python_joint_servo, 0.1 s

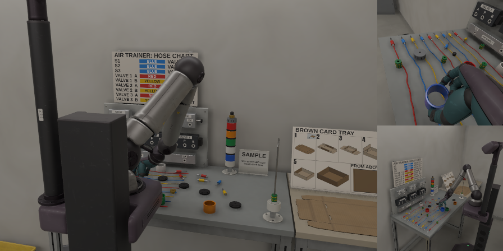R joints 39 47 35 122 58 22 -103, 409 107 80, -28 32 -91, 75 66 0, 30, tips 15 15 124, 15 75 125, 7 44 65, -10 41 58, -21 41 53. Torso joints 762. Base. Camera -793 -395 641, 95 21 -24, 22 -98 1
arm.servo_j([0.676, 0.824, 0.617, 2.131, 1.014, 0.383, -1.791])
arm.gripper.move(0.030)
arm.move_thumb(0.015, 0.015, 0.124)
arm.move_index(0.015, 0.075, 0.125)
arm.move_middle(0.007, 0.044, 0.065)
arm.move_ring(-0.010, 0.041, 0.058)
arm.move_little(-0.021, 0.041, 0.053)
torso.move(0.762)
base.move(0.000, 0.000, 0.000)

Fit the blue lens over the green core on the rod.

arm.servo_j([0.731, 0.625, 0.500, 2.123, 0.890, 0.635, -1.663])
arm.gripper.move(0.015)
arm.move_thumb(0.015, 0.020, 0.124)
arm.move_index(0.015, 0.070, 0.125)
arm.move_middle(0.007, 0.044, 0.067)
arm.move_ring(-0.010, 0.041, 0.059)
